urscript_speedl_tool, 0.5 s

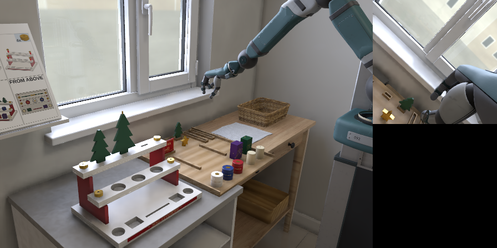R 105 360 1354, -21 96 18, -74 -28 62, 13, tips 15 27 125, 15 67 125, 7 43 74. Base. Camera 1439, 1 35 94, 100 -3 0

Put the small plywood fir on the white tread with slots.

speedl(in_tool([-0.012, 0.118, 0.228, 0.00, 0.00, 0.01]), a=5)
rq_move(220)
set_thumb([0.000, 0.000, 0.000])
set_index([0.000, 0.000, 0.000])
set_middle([0.000, 0.000, 0.000])
set_base([0.000, 0.000, 0.000])
